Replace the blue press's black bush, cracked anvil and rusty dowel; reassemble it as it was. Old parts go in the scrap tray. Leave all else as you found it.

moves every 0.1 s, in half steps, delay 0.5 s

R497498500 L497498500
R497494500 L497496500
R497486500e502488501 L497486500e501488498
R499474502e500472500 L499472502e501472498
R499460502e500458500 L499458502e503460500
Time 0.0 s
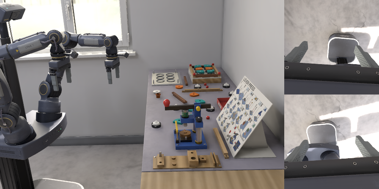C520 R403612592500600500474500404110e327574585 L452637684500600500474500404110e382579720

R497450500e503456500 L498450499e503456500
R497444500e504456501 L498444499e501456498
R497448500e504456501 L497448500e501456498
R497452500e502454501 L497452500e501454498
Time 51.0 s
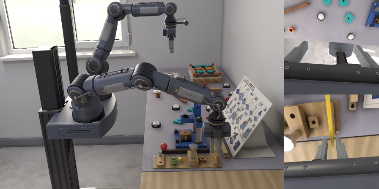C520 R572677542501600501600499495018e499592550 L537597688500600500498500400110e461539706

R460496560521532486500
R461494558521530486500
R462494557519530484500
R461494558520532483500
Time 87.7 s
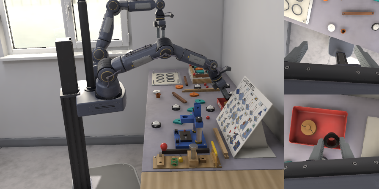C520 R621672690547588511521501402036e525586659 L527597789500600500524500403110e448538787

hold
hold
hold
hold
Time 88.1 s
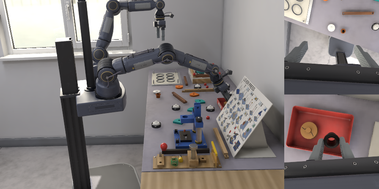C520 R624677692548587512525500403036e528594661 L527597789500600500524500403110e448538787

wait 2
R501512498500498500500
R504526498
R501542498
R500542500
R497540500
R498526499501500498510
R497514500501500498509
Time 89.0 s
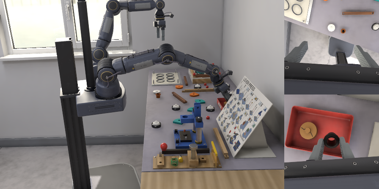C520 R625680691548587513526500403036e528597661 L527597789500600500524500403110e448538787

hold
hold
hold
hold
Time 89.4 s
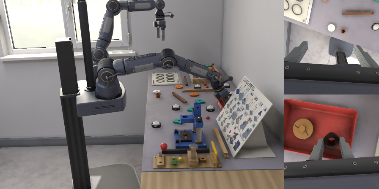C520 R625688691548587513526500403036e529602662 L527597789500600500524500403110e448538787

hold
hold
R497478498
R497458498
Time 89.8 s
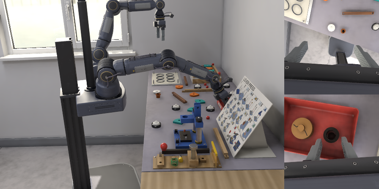C520 R625689691549586513526500403045e529603662 L527597789500600500524500403110e448538787

R494448498
R486456495500498500480
R476468489500496497500
R464478481501496496500
R441488468502494494500
R420492457502492494500
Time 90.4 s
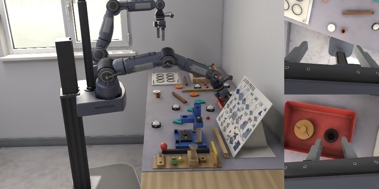C520 R625684691549586513525500403045e529600661 L527597789500600500524500403110e448538787

R406494449503490492500
R400494447504490491500
R398494446504488491500
R399494449503488492500
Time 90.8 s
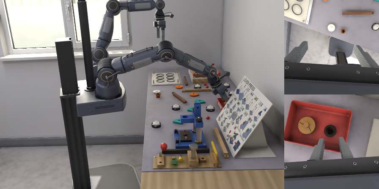C520 R619678689550585515528500404026e527590658 L527597789500600500524500403110e448538787

R399496449503490492500
R398496446503492492500
R400496440503496490500e459464462
R407494435503500490500e461468468
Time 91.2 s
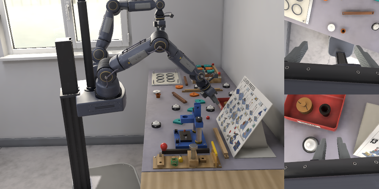C520 R601677678554581520534500406025e519575647 L527597789500600500524500403110e448539787

R411494428503506490500e463474472
R418494423502512491500e464480471
R421496415502518491500e467484470
R425494413502522491500e470488470
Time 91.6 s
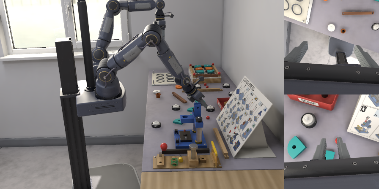C520 R581676667558578525540500408025e510565637 L527597789500600500524500403110e448539787

R427494410503524490500e471494468
R427494407503526490500e471496466
R429494409503526490500e472502461
R430494410502526491500
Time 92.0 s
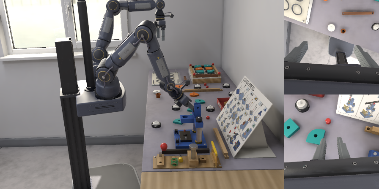C520 R563675651565573523535499406025e502559631 L527597789500600500524500403110e448539787

R434496415502524491500
R445498423502522491500
R470506440500518493500
R495516456501512496500
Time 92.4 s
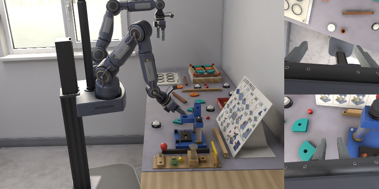C520 R549674633573567512518499402025e495557624 L527597789500600500524500403110e448539787

R521524476500506497500
R530522487
R522514497
hold
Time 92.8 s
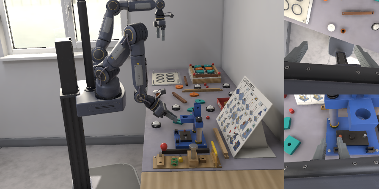C520 R537673616578563501501500400025e490558616 L527597789500600500524500403110e448539787

R499498502
hold
hold
hold
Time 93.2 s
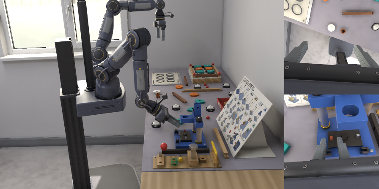C520 R541678611579561498497500400025e493563613 L527597789500600500524500403110e448539787

R510512500
R522524501
R526530502502500501500
R522524501
R518522499
R517518500
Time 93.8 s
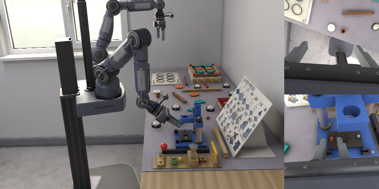C520 R541678611579561498497499400025e494564613 L527597789500600500524500403110e448539787

R510510500
hold
hold
R499498502500500500475
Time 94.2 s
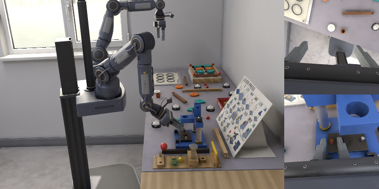C520 R546684611579562498497500400025e498569613 L527597789500600500524500403110e448539787

R499498502
hold
hold
hold
hold
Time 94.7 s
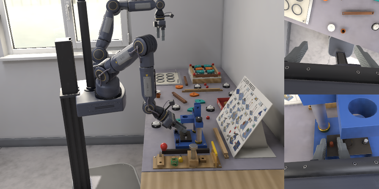C520 R549686611579562498497500400025e500572613 L527597789500600500524500403110e448539787

hold
hold
hold
hold
R497494500500500497500
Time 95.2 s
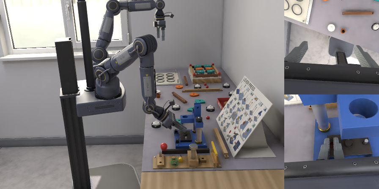C520 R549686611579562498497500400008e501572613 L527597789500600500524500403110e448539787

R498490499501500496500
R500486497506500495500
R500484497511502496500
R500482500496502495500
R501482506481500496500
R500482503494500495500
R500482497514500495500
R500484500505498494500
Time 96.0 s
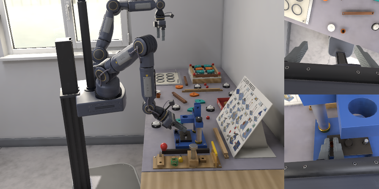C520 R549686611579561499498502400008e500572612 L527597789500600500524500403110e448539787

R499484504484500495500
R500484503494500495500
R500484497514500495500
R498484499505500494500
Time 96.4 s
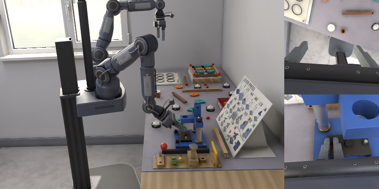C520 R549686611579562498497500400007e499571612 L527597789500600500524500403110e448539787

R499484504484500495500
R500484503494500495500
R500484497514500495500
R498484499506500495500
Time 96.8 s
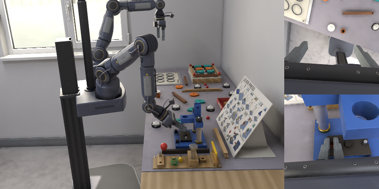C520 R549686611579561496497498400008e501571614 L527597789500600500524500403110e448538787

R498484506484500495500
R498484506486500495500
R499484502504500495500
R498484499
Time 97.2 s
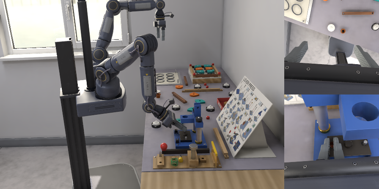C520 R549685611579561497497500400008e499571612 L527597789500600500524500403110e448538787

hold
hold
R498484499506500495500
R498482496511500496500
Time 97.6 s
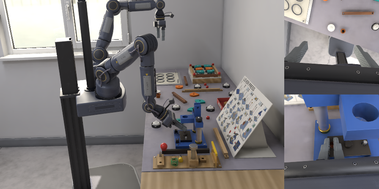C520 R549685611579561495497496400008e501571614 L527597789500600500524500403110e448538787

R499482502496500495500
R498482506481500496500
R498482503494500495500
R500482497514500495500
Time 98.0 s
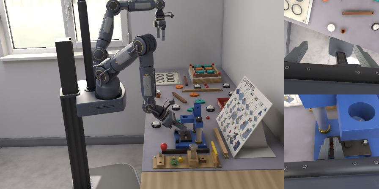C520 R549685611579561498497502400008e499571612 L527597789500600500524500403110e448538787

R498482499504500495500
R498484506484500495500
R498482503494500495500
R497484498514500495500
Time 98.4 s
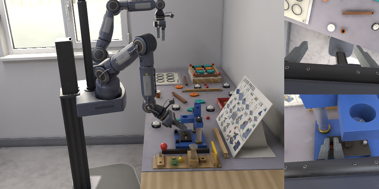C520 R549685611579561496497497400008e500570613 L527597789500600500524500403110e448539787

R497484500505500494500
R498484506484500495500
R498484503492500497500
R498484496514500495500e474496478
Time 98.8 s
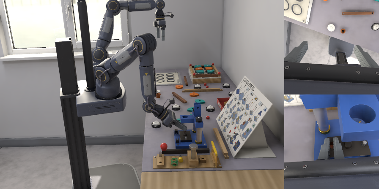C520 R549685611579561496497497400008e499570613 L527597789500600500524500403110e448538787

R497484500505500494500
R496484505484500495500
R498484506485500496500
R497486500502500497500
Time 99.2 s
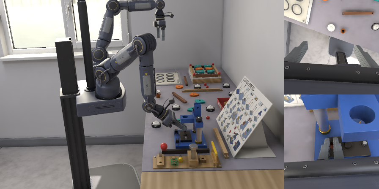C520 R549684611579561496497497400008e499570613 L527597789500600500524500403110e448538787

R496486499508500496500
R496486499
hold
hold
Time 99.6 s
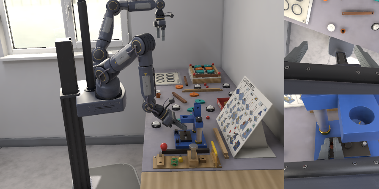C520 R549684611579561495497496400008e498570612 L527597789500600500524500403110e448539787

R497484498508500496500
R497484498511500496500
R496484502495500496500
R497484508480500497500
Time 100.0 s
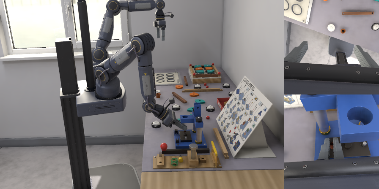C520 R549684611579561498497500400008e497570611 L527597789500600500524500403110e448539787

R498484503494500495500
R497484498514500495500
R496484499506500495500
R496484505485500496500
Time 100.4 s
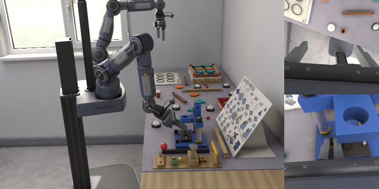C520 R549684611579561501498505400008e496570610 L527597789500600500524500403110e448539787

R498484503492500497500
R497486498512500497500
R496486499505500496500
R495486506485500496500
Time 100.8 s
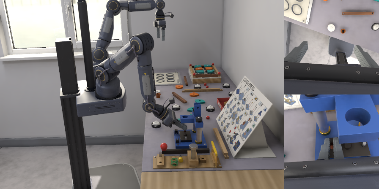C520 R549683611579561500498504400008e496569611 L527597789500600500524500403110e448539787

R496486502495502496500
R497486498515500496500
R496488499505500496500
R495488506484500498500
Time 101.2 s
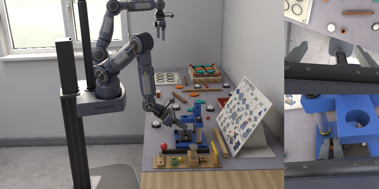C520 R549683611579561500498504400008e496569611 L527597789500600500524500403110e448539787

R496488505487500498500
R496490499504500498500
hold
hold
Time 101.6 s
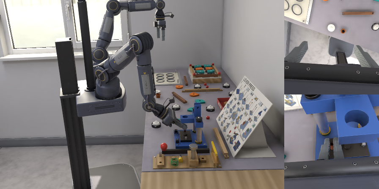C520 R549682611579561500497504400008e496569611 L527597789500600500524500403110e448539787

hold
hold
hold
hold
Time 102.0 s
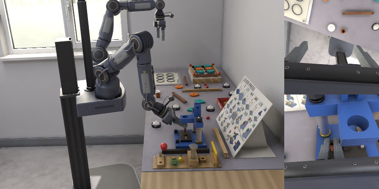C520 R550680611581559497497499400008e496568612 L527597789500600500524500403110e448539787

R494496501502500504500
R494492501501500506500
R496486502
R497482500
hold
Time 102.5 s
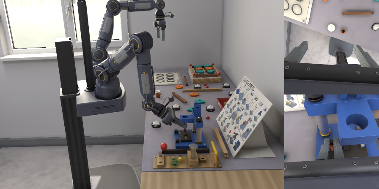C520 R549681611580559498497500400008e496568611 L527597789500600500524500403110e448539787

R499494502
hold
hold
hold
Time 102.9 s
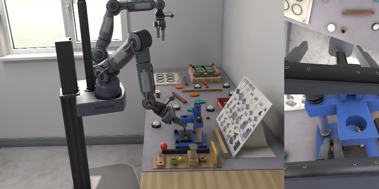C520 R549679611579561498497500400008e495566612 L527597789500600500524500403110e448539787

hold
hold
R499496502
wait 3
R493492500
R483486500
R461482496
R442482497
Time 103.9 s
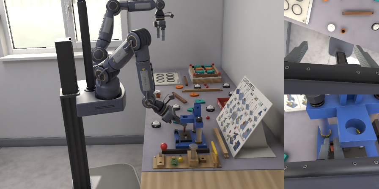C520 R549678611579561498497500400008e494564613 L527597789500600500524500403110e448539787

R437482500
R446482512
R470476527
R494470545
R517462568500498500500
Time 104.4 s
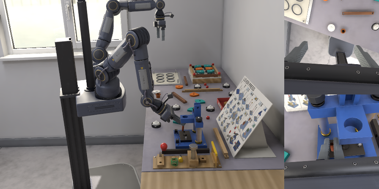C520 R546676611579562498497500400008e491562613 L527597789500600500524500403110e448539787

R531458581
R548464579
R564478568
R584494558500498500500
